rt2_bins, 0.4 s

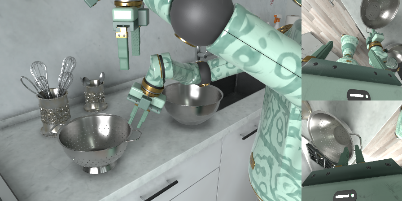R 502 -100 176, 41 -1 -91, -91 -2 -41, 20. L 473 45 433, 0 0 -100, 0 -100 0, 110. Camera 304 729 633, 16 -90 -41, -99 -17 -1

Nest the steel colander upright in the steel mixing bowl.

0 143 126 93 129 130 130 209 128 128 128 128 128 128 0
